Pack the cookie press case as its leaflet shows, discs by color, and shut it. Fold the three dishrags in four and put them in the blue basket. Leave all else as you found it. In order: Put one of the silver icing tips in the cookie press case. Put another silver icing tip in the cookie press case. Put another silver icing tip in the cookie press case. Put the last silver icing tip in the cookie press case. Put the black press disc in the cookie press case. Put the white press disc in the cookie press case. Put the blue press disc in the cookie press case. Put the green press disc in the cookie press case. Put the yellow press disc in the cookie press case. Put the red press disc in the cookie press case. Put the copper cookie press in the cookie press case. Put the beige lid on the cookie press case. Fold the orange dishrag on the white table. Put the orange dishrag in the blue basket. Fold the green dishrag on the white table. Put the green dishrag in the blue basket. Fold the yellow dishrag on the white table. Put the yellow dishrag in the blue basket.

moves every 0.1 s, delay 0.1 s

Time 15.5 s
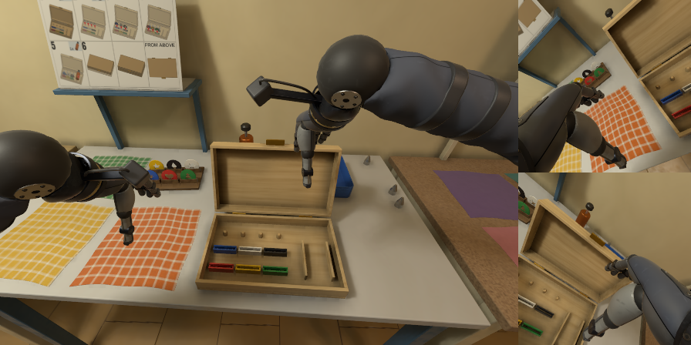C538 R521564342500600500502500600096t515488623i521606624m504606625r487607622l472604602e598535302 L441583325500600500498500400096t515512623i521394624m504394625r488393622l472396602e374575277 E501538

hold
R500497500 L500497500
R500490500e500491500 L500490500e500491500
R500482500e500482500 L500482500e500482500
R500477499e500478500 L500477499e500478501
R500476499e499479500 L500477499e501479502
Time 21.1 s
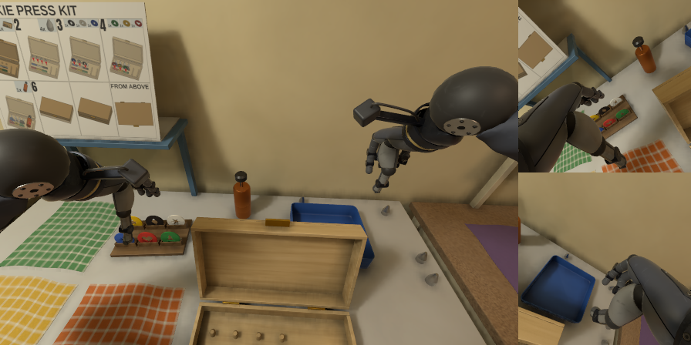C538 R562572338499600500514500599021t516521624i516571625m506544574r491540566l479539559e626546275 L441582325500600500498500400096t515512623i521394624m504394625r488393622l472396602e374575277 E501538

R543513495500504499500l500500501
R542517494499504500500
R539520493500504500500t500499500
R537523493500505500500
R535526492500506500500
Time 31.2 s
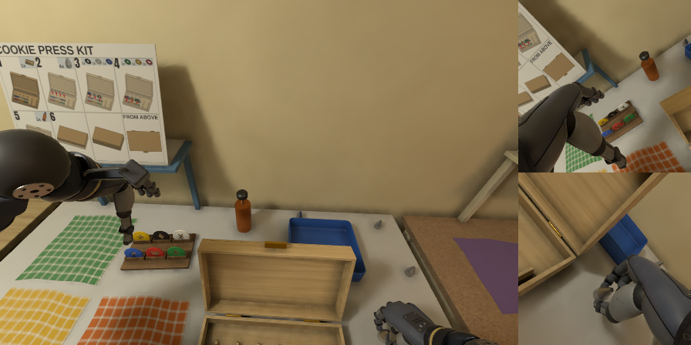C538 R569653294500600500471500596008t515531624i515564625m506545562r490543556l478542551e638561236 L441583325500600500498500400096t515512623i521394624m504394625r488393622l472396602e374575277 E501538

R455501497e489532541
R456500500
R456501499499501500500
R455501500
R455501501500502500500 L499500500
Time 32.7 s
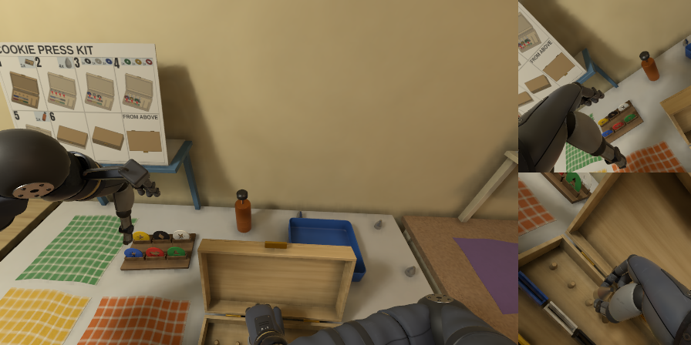C538 R492654293500600500481500598008t515531624i515564625m506545562r490543556l478542551e576614288 L441583325500600500498500400096t515512623i521394624m504394625r488393622l472396602e374575277 E501538

R458500501e455509503
R463500501500502501500e461505502
R470500501
R478500501501501500500
R486500501
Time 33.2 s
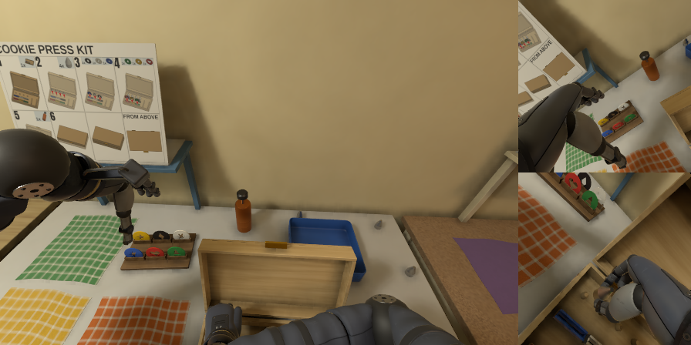C538 R474654294500600500485500599008t515531624i515564625m506545562r490543556l478542551e556617288 L441583325500600500498500400096t515512623i521394624m504394625r488393622l472396602e374575277 E501538

R494500500
R499500500500500501500
hold
hold
hold
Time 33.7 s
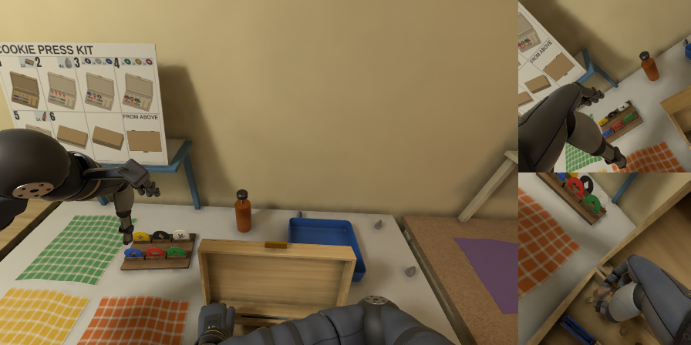C538 R472655294500600500485500599008t515531624i515564625m506545562r490543556l478542551e554617288 L441583325500600500498500400096t515512623i521394624m504394625r488393622l472396602e374575277 E501538

R500501499
R500502500
R500503500
R501504500
R501505500
R500506500
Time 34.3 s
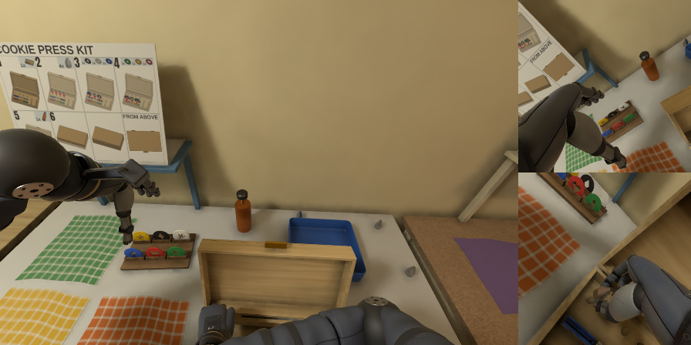C538 R472656294500600500485500599008t515531624i515564625m506545562r490543556l478542551e555617287 L441583325500600500498500400096t515512623i521394624m504394625r488393622l472396602e374575277 E501538

R500506500
R501506500
R501505500
R501505500499500500500
R500506500
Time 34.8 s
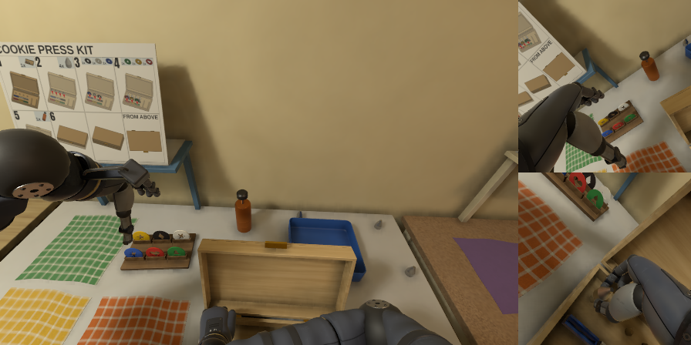C538 R472659294500600500485500599008t515531624i515564625m506545562r490543556l478542551e556618286 L441583325500600500498500400096t515512623i521394624m504394625r488393622l472396602e374575277 E501538

R500506500500500500500
R500505499
R500505500
R500506500
R501506500
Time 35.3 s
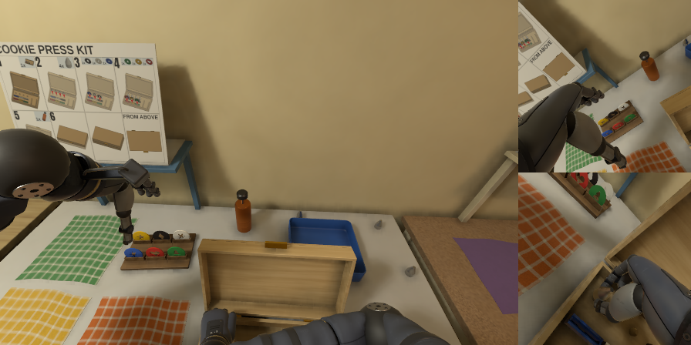C538 R472663294500600500485500599008t515531624i515564625m506545562r490543556l478542551e556619285 L441583325500600500498500400096t515512623i521394624m504394625r488393622l472396602e374575277 E501538

R501506500
R500505500e500499501
R500504500
R499503500
hold
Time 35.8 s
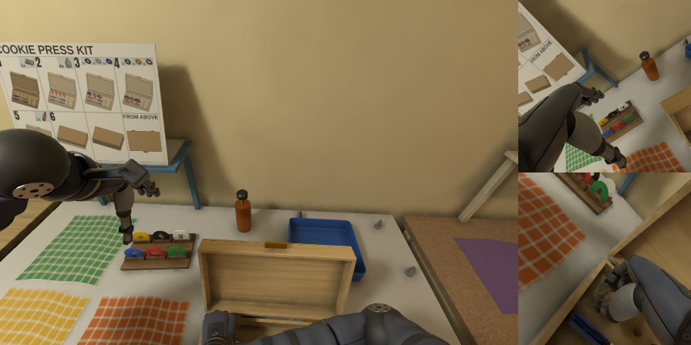C538 R473665294500600500485500599008t515531624i515564625m506545562r490543556l478542551e556619285 L441583325500600500498500400096t515512623i521394624m504394625r488393622l472396602e374575277 E501538

R500500500
hold
hold
hold
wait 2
Rt501510497i502489497
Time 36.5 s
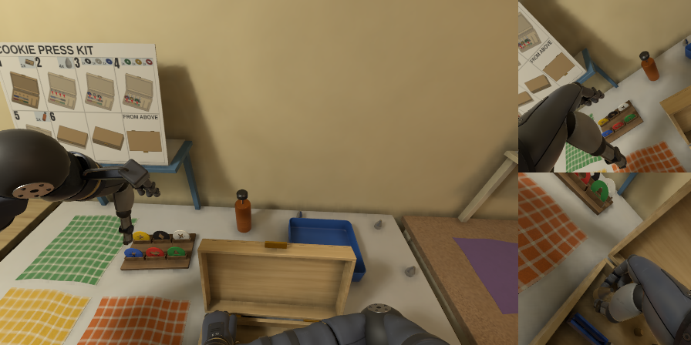C538 R473665294500600500485500599008t515531624i515564625m506545562r490543556l478542551e556619285 L441583325500600500498500400096t515512623i521394624m504394625r488393622l472396602e374575277 E501538

Rt500502499i500497499
Rt500499500i500501500
Rt500498500i500503500
R500500500t500497500i500504500
Rt500495500i500506500m500500501r500499501l500500501
Rt500490500i500512500m500499505r500498504l501498503
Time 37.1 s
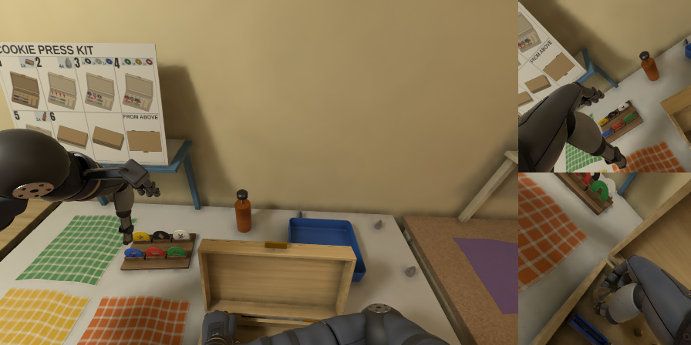C538 R472665294500600500485500599014t515527624i515567625m506545562r490543556l478542551e556619285 L441583325500600500498500400096t515512623i521394624m504394625r488393622l472396602e374575277 E501538

Rt500491500i500513500m500498507r500499503l501497504
Ri500511500m500498508r500499506l500499504
Ri500508500m500500506l500500503
Rm500501504l500500503
Rm500501503r500500502
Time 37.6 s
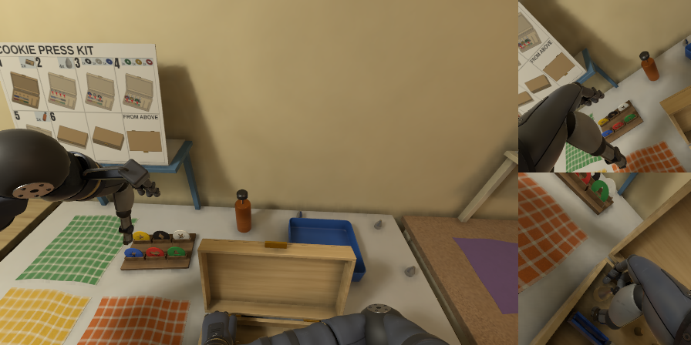C538 R472665294500600500485500599028t515518624i515578625m506543572r490541563l478540556e556619285 L441583325500600500498500400096t515512623i521394624m504394625r488393622l472396602e374575278 E501538

Rr500500502
Rr500500502l501500502
R500499502
R500497502i499504501r500499501
R500493502
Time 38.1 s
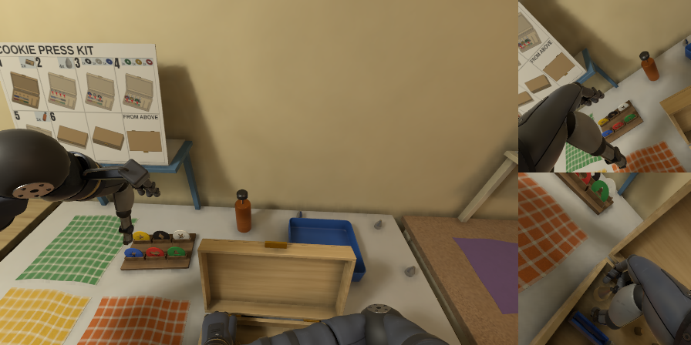C538 R472665294500600500485500599029t515517624i515579625m506544574r490541566l479539559e556619285 L441583325500600500498500400096t515512623i521394624m504394625r488393622l472396602e374575277 E501538

R500490502
R500488502i500502500
R500485501i500501500
R500483500i500498499
R500482500i500496499
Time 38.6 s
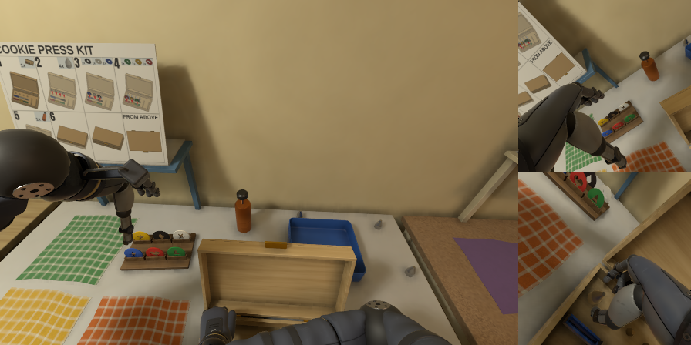C538 R472659294500600500485500599030t515517624i515581626m506544574r490540566l479539559e555618286 L441583325500600500498500400096t515512623i521394624m504394625r488393622l472396602e374575277 E501538

R500484500
Ri500498500
R500498500
hold
hold
R507500499e507498503
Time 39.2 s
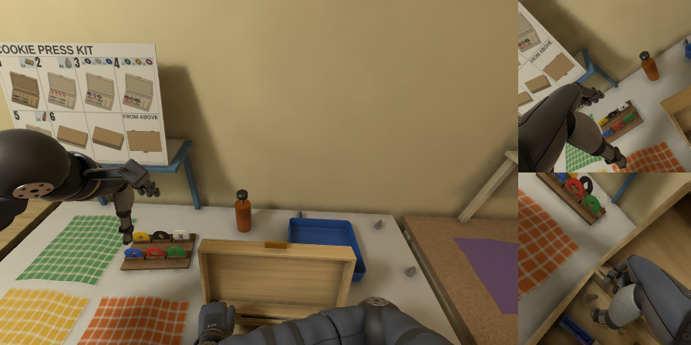C538 R472654294500600500485500599028t515517624i515577625m506544574r490540566l479539559e554617287 L441583325500600500498500400096t515512623i521394624m504394625r488393622l472396602e374575277 E501538

R515500499
R524500499500499500500
R531499499
R539499498500498500500e540493499
R544500498500498500500e547490498
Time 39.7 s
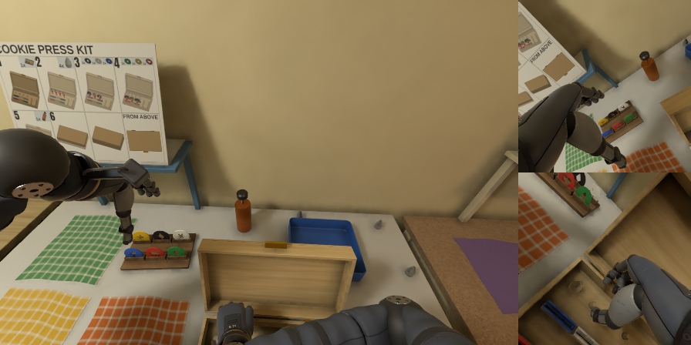C538 R487653293500600500483500599028t515517624i515577625m506544574r490540566l479539559e569615288 L441583325500600500498500400096t515512623i521394624m504394625r488393622l472396602e374575277 E501538

R546500498500498500500e550488494
R546500498e550486491
R546499498500498500500e551482488
R546499498e551479485
R546499498500498500500e550475481
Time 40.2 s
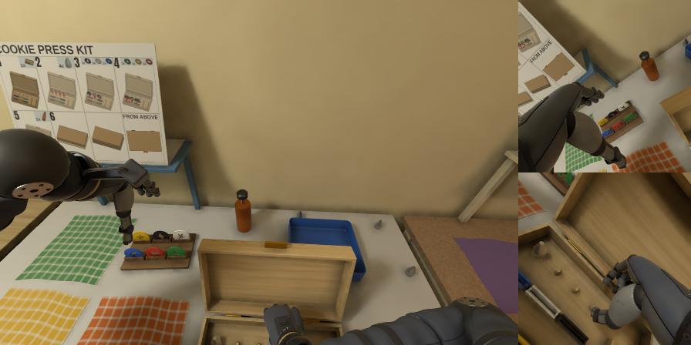C538 R512653293499600500480500598028t515517624i515577625m506544574r490540566l479539559e598606282 L441582325500600500498500400096t515512623i521394624m504394625r488393622l472396602e374575277 E501538

R546499498e550471477
R546500498500498499500
R546500498500498499500
R546499499500498500500
R546499499
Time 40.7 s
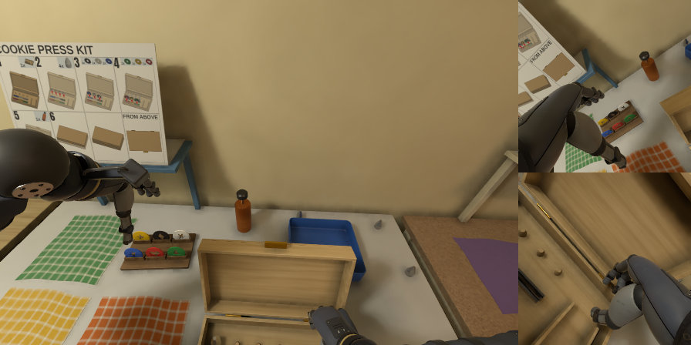C538 R538652292500600500476500597028t515517624i515577625m506544574r490540566l479539559e624588266 L441582325500600500498500400096t515512623i521394624m504394625r488393622l472396602e374575277 E501538

R546499500
R546498501500501500500
R546498502500502500500
R546498503500503500500
R545497506500504500500
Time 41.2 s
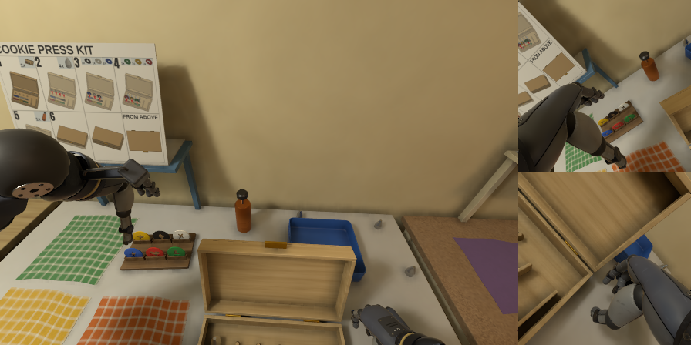C538 R563652293500600500478500598028t515517624i515577625m506544574r490540566l479539559e637567243 L441582325500600500498500400096t515512623i521394624m504394625r488393622l472396602e374575277 E501538

R544497510500504500500
R543497515500505500500
R541497520500505500500
R538497525500508500500
R535496530500511500500
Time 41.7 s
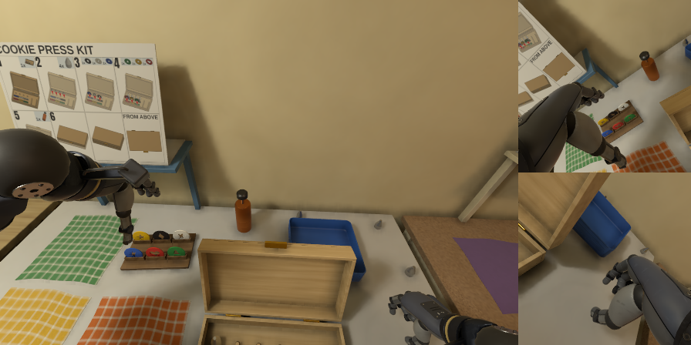C538 R586650302500600500489500599028t515517624i515577625m506544574r490540566l479539559e638556232 L441582325500600500498500400096t515512623i521394624m504394625r488393622l472396602e374575277 E501538

R532496534500512500500
R529497535500511500500
R528497536500510499500
R527497537500510499500
R527497537500510500500
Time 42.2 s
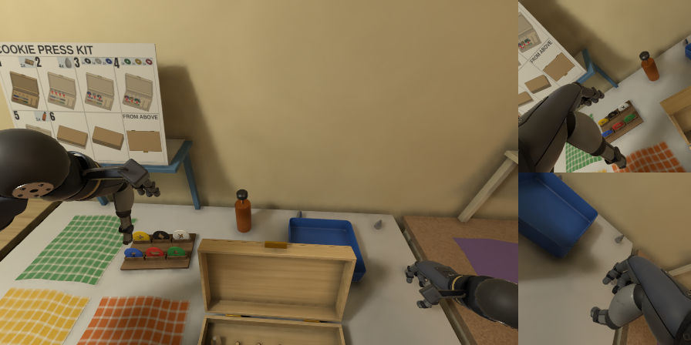C538 R603648322500600500510500600028t515517624i515577625m506544574r490540566l479539559e638559238 L441582325500600500498500400096t515512623i521394624m504394625r488393622l472396602e374575277 E501538

R527497537500511500500
R526499535501511499500e497508523
R523504532501511499500
R518513523
R511522514500502500500
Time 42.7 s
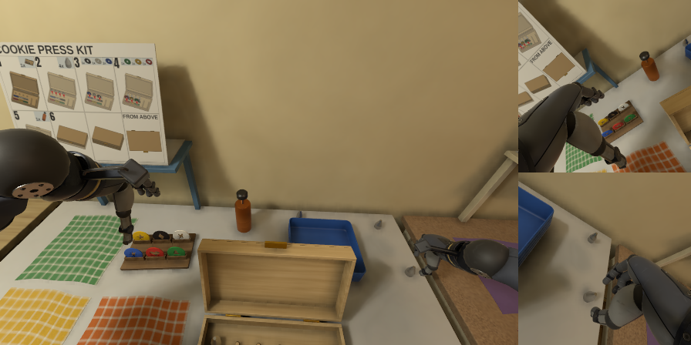C538 R616650339500600500527500596028t515517624i515577625m506544574r490540566l479539559e636564249 L441582325500600500498500400096t515512623i521394624m504394625r488393622l472396602e374575277 E501538

R505522506
R501517501
R500509499
R500503499
hold
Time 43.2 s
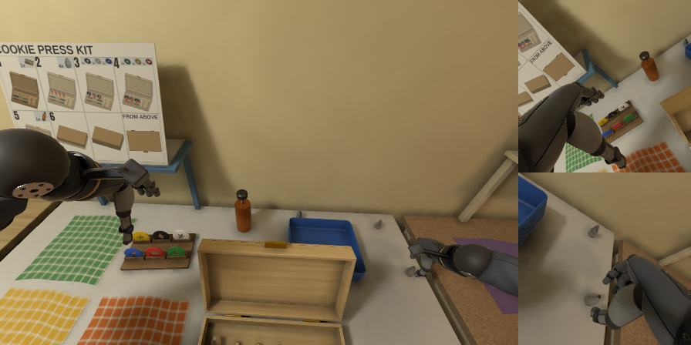C538 R617658341500600500528500596028t515517624i515577625m506544574r490540566l479539559e635568252 L441582325500600500498500400096t515512623i521394624m504394625r488393622l472396602e374575277 E501538

hold
R500502500
R500504500
R500506500
R500509500
R499511500500501500500
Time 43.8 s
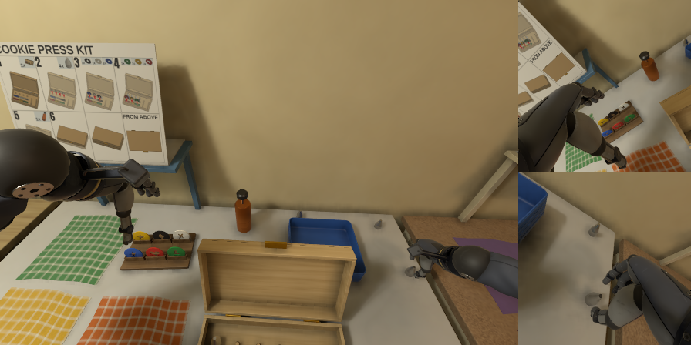C538 R617660341500600500528500596028t515517624i515577625m506544574r490540566l479539559e634569253 L441582325500600500498500400096t515512623i521394624m504394625r488393622l472396602e374575277 E501538

R499512500
R500511500
R500510499
R500508499500500499500
R500505500
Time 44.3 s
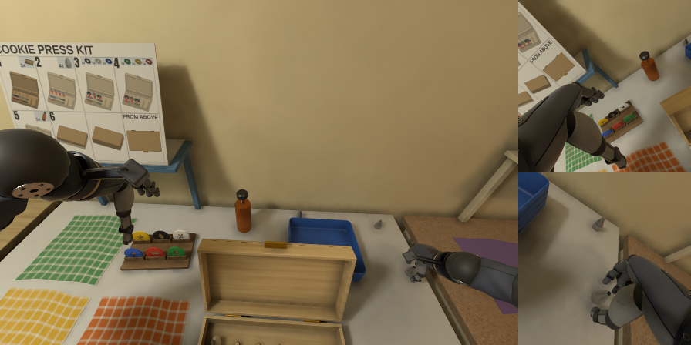C538 R617666341500600500529500596028t515517624i515577625m506544574r490540566l479539559e633572255 L441582325500600500498500400096t515512623i521394624m504394625r488393622l472396602e374575277 E501538

hold
R500501500
hold
hold
Rt500503500i500496500
Rt500504500i500495500
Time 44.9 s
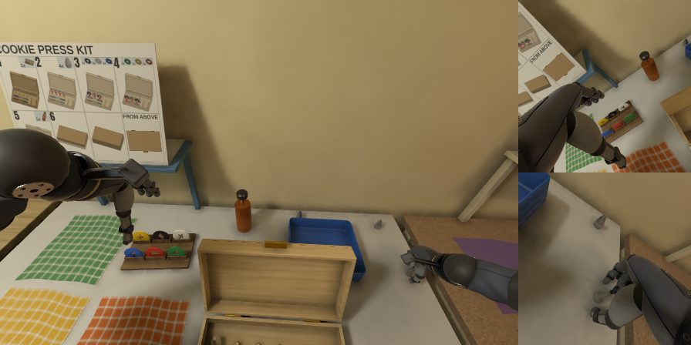C538 R617667341501600500529500596028t515517624i515577625m506544574r490540566l479539559e633572256 L441582325500600500498500400096t515512623i521394624m504394625r488393622l472396602e374575277 E501538

Rt500504500
Rt500504500i500496500
Rt500503500i500496500
Rt500503500i500495500
Rt500503500i500495500
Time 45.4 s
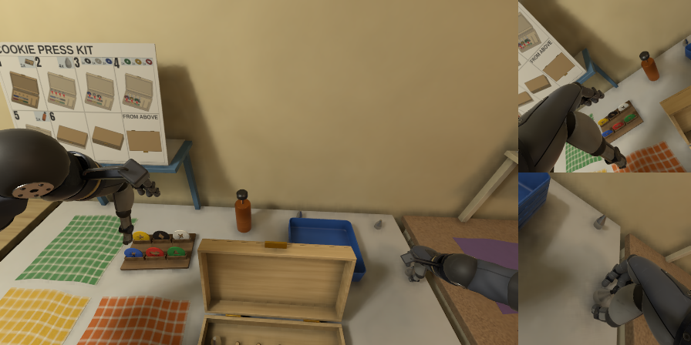C538 R617667341501600500529500596019t515523624i515570625m506544574r490540566l479539559e633572256 L441582325500600500498500400096t515512623i521394624m504394625r488393622l472396602e374575277 E501538

Rt500503500i500495500
Rt500504500i500495500
Rt500504500i500495500
Rt500504500i501495500
Rt500501500i500498500
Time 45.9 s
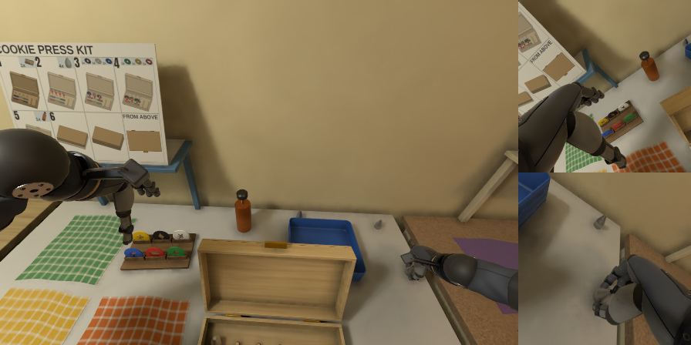C538 R617667341501600500529500596012t515527624i515564626m506544574r490540566l479539559e633572256 L441582325500600500498500400096t515512623i521394624m504394625r488393622l472396602e374575277 E501538

Rt500506498i501492497m500500499r500500499l500500499
Rt501513496i502486495m500500497r500500497l500500497
Rt502517495i503484494
Rt502517495m500500497r500500497
Rm500500497r500500497l501501498
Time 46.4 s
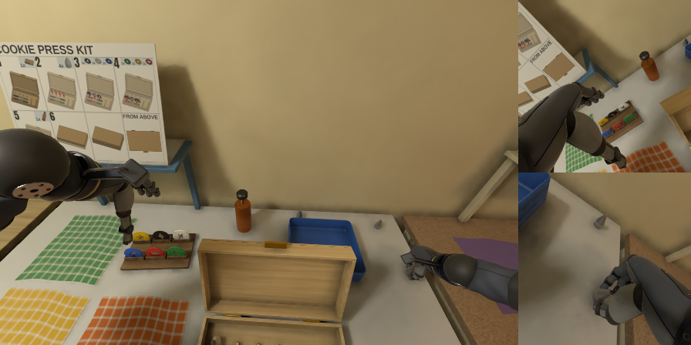C538 R617667341501600500529500596010t515528624i516561625m506544572r490540563l479540557e633572255 L441582325500600500498500400096t515512623i521394624m504394625r488393622l472396602e374575277 E501538

Rm500500497l501501498
Rm500500497r500500497l501501498
Rm500500497r500501497l500500498
hold
Rm500500497r500501498l500500498
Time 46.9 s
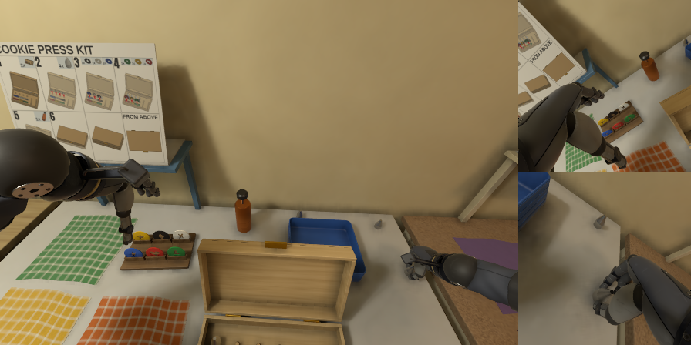C538 R617667341501600500529500596009t515528624i516561625m507544567r490540559l479541554e633572256 L441582325500600500498500400096t515512623i521394624m504394625r488393622l472396602e374575277 E501538

hold
Rm500500497r500501498l500501498
hold
R500498500
R500493499t503517495m500501499r499502499
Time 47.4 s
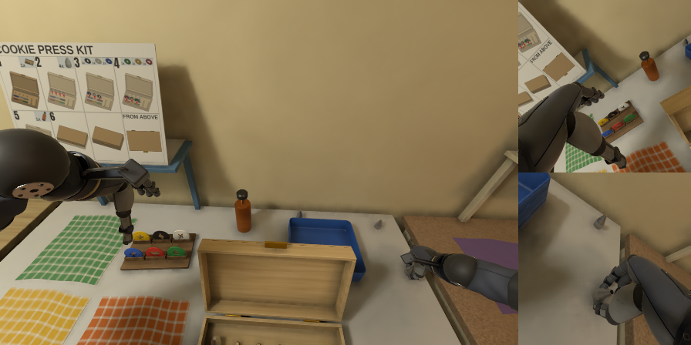C538 R617667341501600500529500596009t515528624i516561625m507544563r490542556l478541551e633572255 L441582325500600500498500400096t515512623i521394624m504394625r488393622l472396602e374575277 E501538

R499485498
R498477496
R494472493500499501500
R488473485500497501500
R482477477500494500500
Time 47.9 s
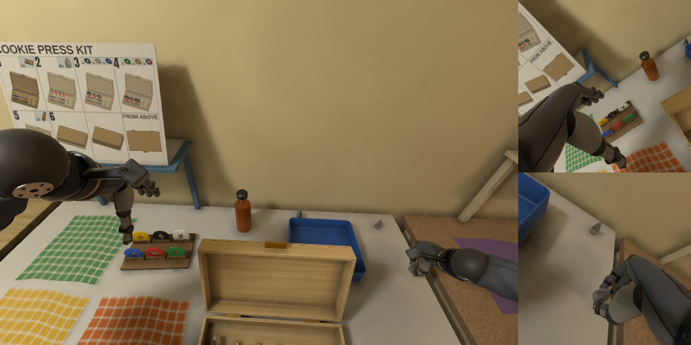C538 R615656338500600500528500596010t516528624i516561625m507545563r490543556l478542551e636566249 L441582325500600500498500400096t515512623i521394624m504394625r488393622l472396602e374575277 E501538

R478486472500490500500
R476495469500486501500
R474500466499485501500
R472502464499486500500
R471503463500487500500
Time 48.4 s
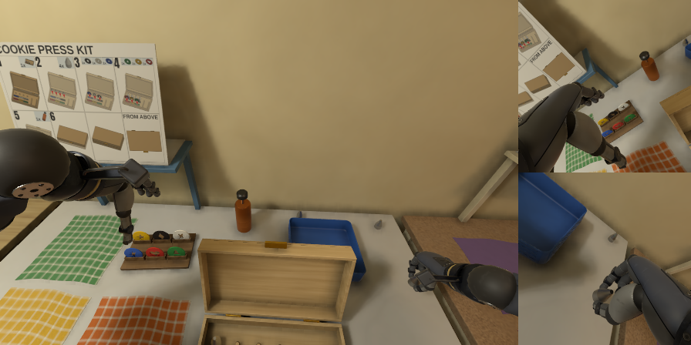C538 R602651321500600500506500600010t516528624i516561625m507545563r490543556l478542551e638560238 L441582325500600500498500400096t515512623i521394624m504394625r488393622l472396602e374575277 E501538

R471503463500487500500
R471503464500486500500
R469503465500486501500
R467503469499487501500
R465503474499488500500
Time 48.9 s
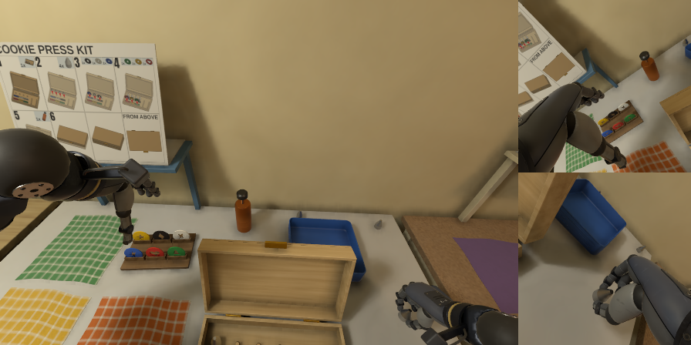C538 R585653302500600500480500598010t516528624i516561625m507545563r490543556l478542551e638557233 L441582325500600500498500400096t515512623i521394624m504394625r488393622l472396602e374575277 E501538

R461503479500493500500
R457502485500498501500
R455501491e494526531
R454501495e491531537
R453500499
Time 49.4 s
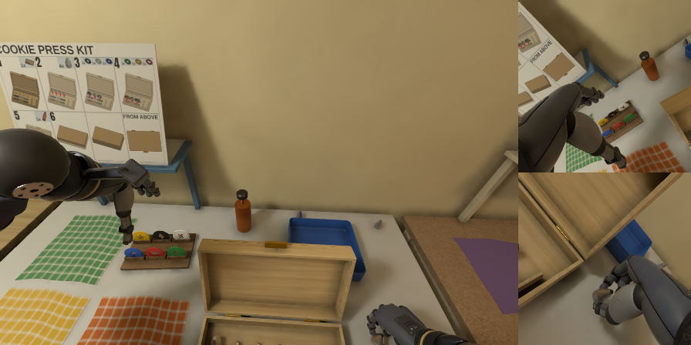C538 R562654293500600500471499596010t516528624i516561625m507545562r490543556l478542551e636569246 L441582325500600500498500400096t515512623i521394624m504394625r488393622l472396602e374575277 E501538

R453501498
R453501499500501500500
R453501500500503500500
R453501501500503500500e461542540
R453501501500503499500e457539538
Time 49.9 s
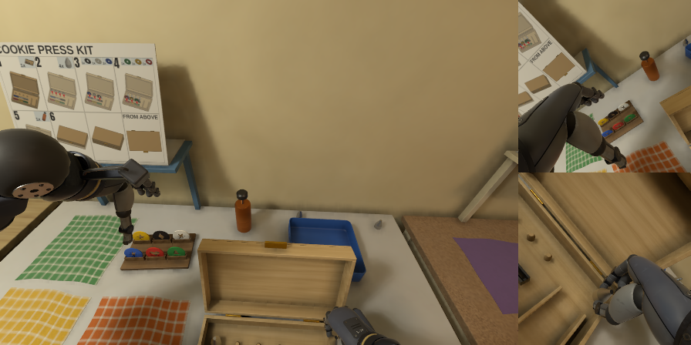C538 R536655292499600500474500597010t516528624i516561625m507545563r490543556l478542551e621592268 L441582325500600500498500400096t515512623i521394624m504394625r488393622l472396602e374575277 E501538

R454501501500503499500e453537533
R454501501500503500500e451534527
R453500501500503500500e449530523
R453500501500503500500e447526519
R453501501500503500500e448523514
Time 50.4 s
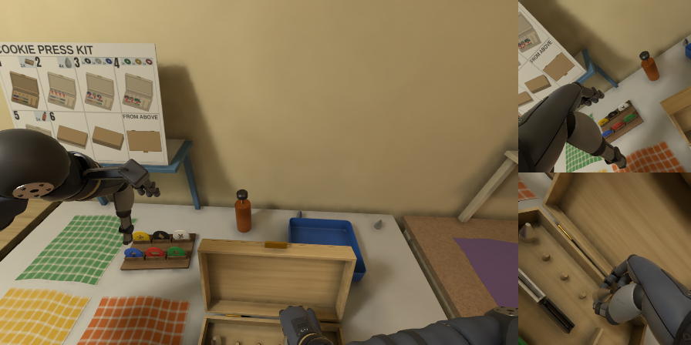C538 R510655293500600500480500598010t516528624i516561625m507545563r490543556l478542551e593610282 L441583325500600500498500400096t515512623i521394624m504394625r488393622l472396602e374575277 E501538

R454501501e449519511
R460501501500502500500e455514507
R467501500500502500500e463510504
R475500500500502500500t504517495e472506502
R482500500e480504501
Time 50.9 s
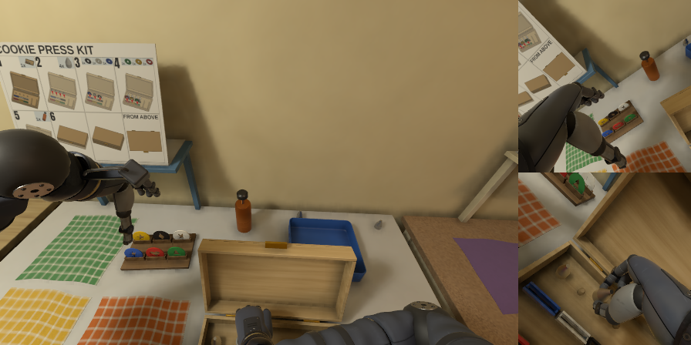C538 R489656293500600500484500599010t516528624i516561625m507545562r490543556l478542551e570617285 L441583325500600500498500400096t515512623i521394624m504394625r488393622l472396602e374575277 E501538

R491500500
R498500500501500501500
hold
hold
R500500500
